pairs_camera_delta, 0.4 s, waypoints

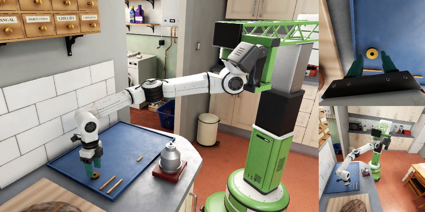R -283 274 963, -1 92 40, 27 -38 89, 52. Base. Camera 689, 1 -92 -40

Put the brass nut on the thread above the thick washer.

position x=-1 y=+27 z=+13 rotation rx=+0.0 ry=+0.4 rz=+0.3 | base forward=+0 left=+0 turn_left=+0.0
